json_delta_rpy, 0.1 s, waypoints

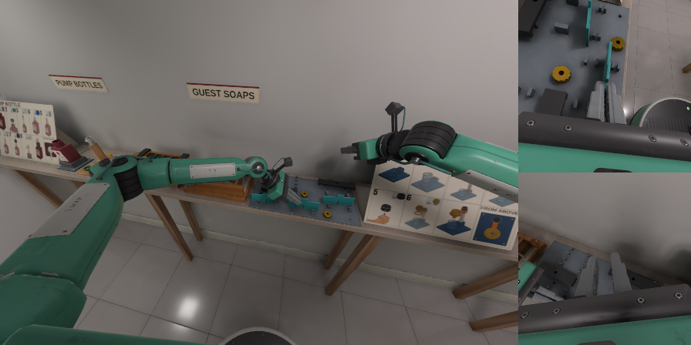R 636 -245 1043, 75 35 -57, 42 -91 0, 18. L 567 -103 858, -9 -76 -64, -99 12 0, 3. Base. Camera 140 5 1350, 76 6 -65, 8 -100 0

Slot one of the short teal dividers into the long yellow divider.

{"right": {"position": {"x": 0.5, "y": 0.8, "z": -0.2}, "rotation": {"roll": -0.1, "pitch": 0.4, "yaw": -0.1}}, "left": {"position": {"x": 0.0, "y": 0.0, "z": 15.0}, "rotation": {"roll": -0.5, "pitch": -0.1, "yaw": 0.0}, "grip": 0.00}, "base": {"forward": 0.1, "left": 0.8, "turn_left": 0.0}}
